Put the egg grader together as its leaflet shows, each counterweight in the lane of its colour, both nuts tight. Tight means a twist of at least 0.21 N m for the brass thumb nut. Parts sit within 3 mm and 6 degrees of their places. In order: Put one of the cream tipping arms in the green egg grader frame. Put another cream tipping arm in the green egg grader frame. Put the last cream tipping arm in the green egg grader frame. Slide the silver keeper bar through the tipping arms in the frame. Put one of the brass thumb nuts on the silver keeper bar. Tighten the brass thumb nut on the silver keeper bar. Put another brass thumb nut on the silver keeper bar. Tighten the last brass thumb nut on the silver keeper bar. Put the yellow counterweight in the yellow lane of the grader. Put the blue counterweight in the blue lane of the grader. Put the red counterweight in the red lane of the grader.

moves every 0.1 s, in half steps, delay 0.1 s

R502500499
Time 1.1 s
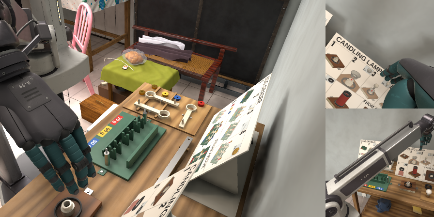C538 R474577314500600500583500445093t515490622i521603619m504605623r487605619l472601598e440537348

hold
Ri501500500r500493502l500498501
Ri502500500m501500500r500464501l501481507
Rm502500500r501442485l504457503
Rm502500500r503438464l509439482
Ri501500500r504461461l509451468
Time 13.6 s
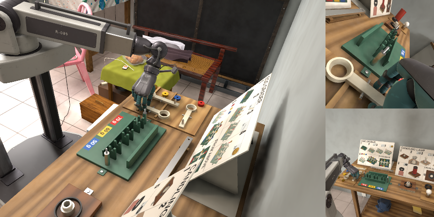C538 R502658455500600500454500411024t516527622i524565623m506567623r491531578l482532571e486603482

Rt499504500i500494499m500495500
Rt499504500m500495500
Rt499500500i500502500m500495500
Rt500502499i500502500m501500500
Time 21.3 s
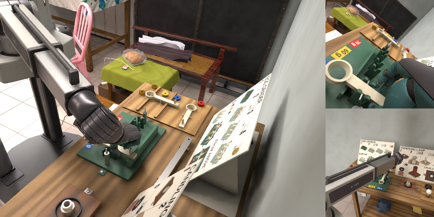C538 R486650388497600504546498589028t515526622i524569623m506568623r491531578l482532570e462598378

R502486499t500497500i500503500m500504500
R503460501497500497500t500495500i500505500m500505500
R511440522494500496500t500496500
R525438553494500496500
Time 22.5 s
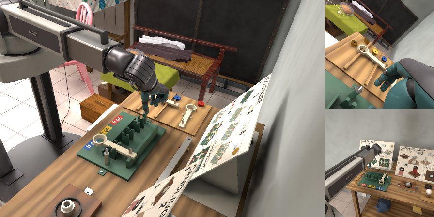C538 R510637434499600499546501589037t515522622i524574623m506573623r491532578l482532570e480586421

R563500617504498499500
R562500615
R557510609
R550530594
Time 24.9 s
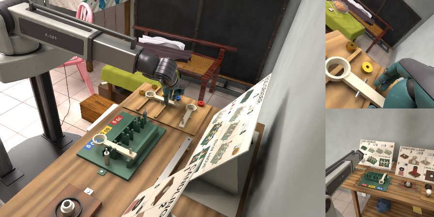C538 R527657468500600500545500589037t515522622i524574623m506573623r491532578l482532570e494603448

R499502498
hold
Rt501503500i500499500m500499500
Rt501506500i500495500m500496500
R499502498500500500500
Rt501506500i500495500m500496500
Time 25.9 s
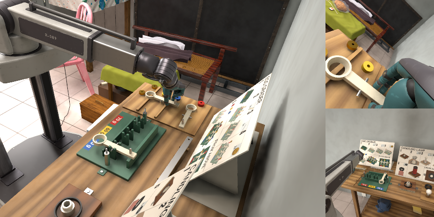C538 R527657467500600500545501589022t515528622i524565623m506566623r491532578l482532570e494603448

Rt500506499i500495499m500496500
Rt500505500i499500500m500496500
Rt500500499i499502500m500496500
Rt500503499i499501500m500499500
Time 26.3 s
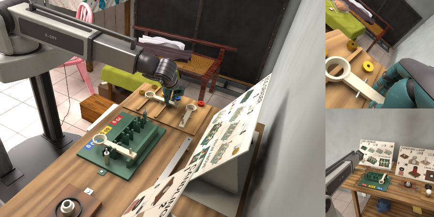C538 R527657467500600500545500589018t515530622i524563623m506562623r491532578l482532570e494603448

Rt501509497i500497499m500497498r500499497l501500499
Rt502516495i499494499m500495497r500499496l501499496
R499498498t502516495i499493499m500493497r500499496l502499496
R499474498t501514495r500499496l502499496
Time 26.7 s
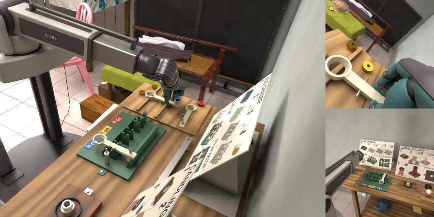C538 R527657467500600500545500589016t515532621i523563623m507562622r492531575l483531567e494603448

R498446494r500499496l502500496
R490424480498500501500m499492497r500499496l501499496
R483416462496500501500r500499496l501499496
R470430434495500504500r500499496l500499496
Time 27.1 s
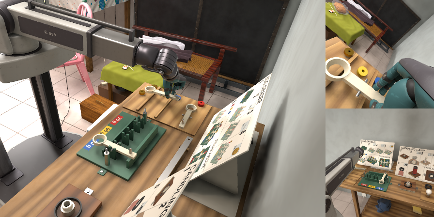C538 R525643464500600498545502589015t515532621i523562623m506562622r492529571l484530562e492591446

R459452411493500505500
R450476393490500506500m500493497r500499496
R444492384488500507500r500499496l500501499
R443500381488500507500
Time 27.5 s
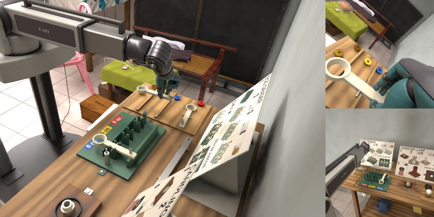C538 R515637443496600492545509589015t515532621i523562623m506562622r492528568l483530558e485584432

R443500381490500506500r500500496l500501499
R445500380488500509500
R445502380488500509500
R447502387488500507500
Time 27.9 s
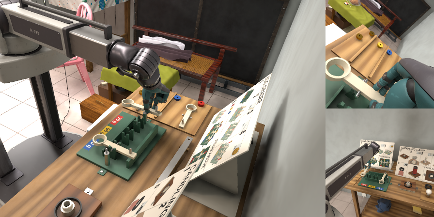C538 R504637419492598485545517588015t515532621i523562623m507562622r492528565l483531557e478583414

R452506399490498506500
R467518431491498505500
R484530463
R495522487
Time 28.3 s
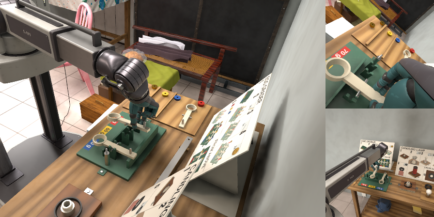C538 R496640404489597480543523587015t515532621i523562623m507562622r492528565l483531557e474585404

hold
R500502500
hold
hold
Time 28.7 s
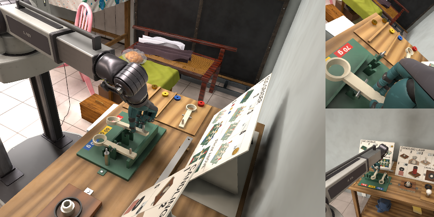C538 R496641404489597479543524587015t515532621i523562623m507562622r492528565l483531557e473585404

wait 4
R502512499506500504500
R502522499510500509500
R504522499507500508500
R502516499
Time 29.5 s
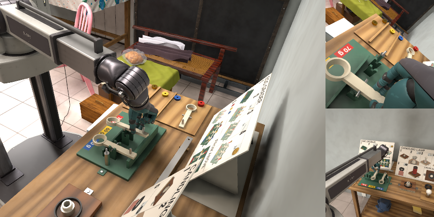C538 R496644404485597483542522588015t515532621i523562623m507562622r492528565l483531557e476589402

R501510502
R501506502
R503504501502500499500t500513496r500501498
R502504499506500498500
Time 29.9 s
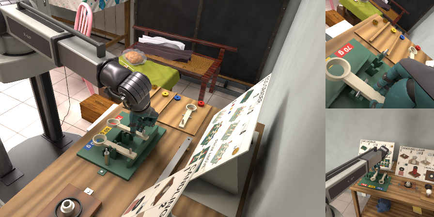C538 R497646404485597483542522588015t515532621i523562623m507562622r492528565l483531557e476590402

R499506496514500492500
R497510493523500489500
R496514491528500485500
R496516489526500485500
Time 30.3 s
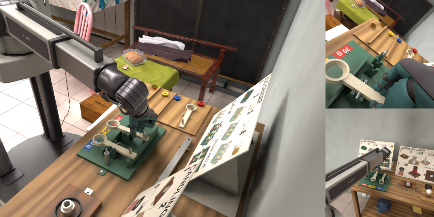C538 R497648404490599495543508590015t514531622i523561623m507562622r492529564l483531557e473595395

R497512493516502492500
hold
R499500498502500499500
hold
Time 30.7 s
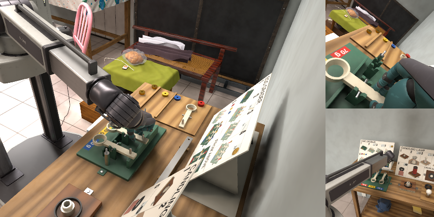C538 R496649404496600505544497590015t514531622i523561623m507562622r492529564l483531557e471598391

Rt502514496
R502500499t502511497i500496499m499495498
Rt500504499i500499500m500498499r500500499
Rt500499500i499500500m500501500r500499500
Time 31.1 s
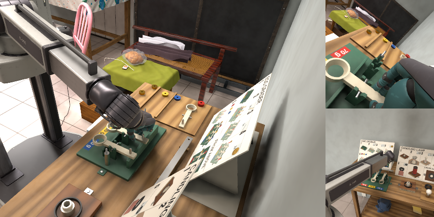C538 R496649404496600506544497590016t515531622i523562623m506562622r492529564l483531557e472598391

Ri499500500r499500500
Rt500499500i500501500m500501500r500501500
Rt500499500m500501500r500501500
Rt500497500i500503500m500503500
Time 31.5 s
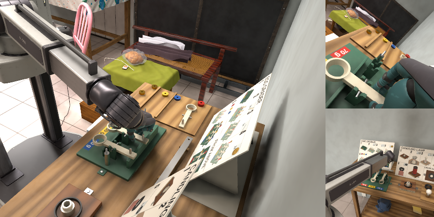C538 R496649404496600506544497590019t515529622i523564623m506564623r492529565l483531557e472598391

Rt500495500i500504500m500504500r500500499
Rt500497500i500504500r500500501l500500502
Rt500499500m500502500r499500507
Rt500501500m500501500r499501507l500500508
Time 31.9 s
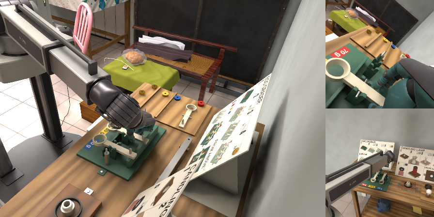C538 R496649404496600506544497590027t515526622i523568623m506567623r492529567l483531558e472598391

Rm500501500r499502509l500501507
Rr500502507l499501507
Ri501500500r500501504l499501505
Rr500500502l500501506
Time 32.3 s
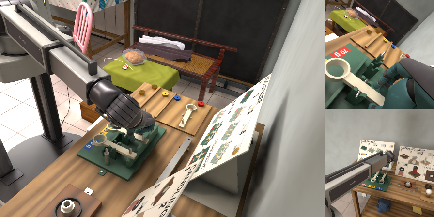C538 R496649404496600506544497590027t515526622i523568623m507568623r492531577l482532566e472598391

R499496498t500499500i500502500m500502500r500500501
R500478500497500499500t500495500i500505500m500505500l500501502
R503458503494504496500i500505500l500500501
R520442518492520495500
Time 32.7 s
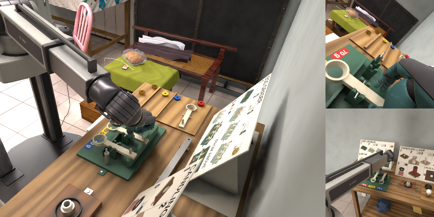C538 R497645404497600504544498590034t515523622i524572623m507572623r492531578l482532570e471594393

R541442533492540495500l500500501
R565462552495560498500
R581486565499576498500
R590500570499584498500
